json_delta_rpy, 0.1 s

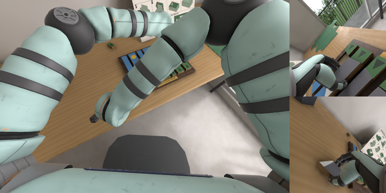R 353 125 821, 0 0 -100, 97 24 0, 30, tips 13 19 104, 20 62 105, 5 61 105. L 611 -118 840, -3 5 -100, -48 87 6, 33, tips 13 -16 104, 20 -62 105, 5 -62 105. Base. Camera 193 4 1239, 41 3 -91, 5 -100 -1

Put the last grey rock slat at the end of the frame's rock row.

{"right": {"grip": 0.18}, "left": {"position": {"x": 0.1, "y": -0.6, "z": -0.8}, "grip": 0.22}}
